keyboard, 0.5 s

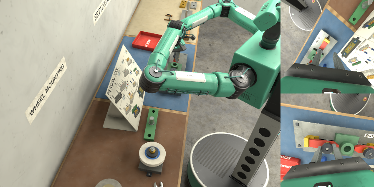R 236 1069 1424, 0 100 0, 10 0 -100, 36. L 182 942 1212, 0 100 1, -98 0 -22, 40. Base. Camera 2056, 0 71 71, 100 0 0

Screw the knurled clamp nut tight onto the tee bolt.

R> e64 x36
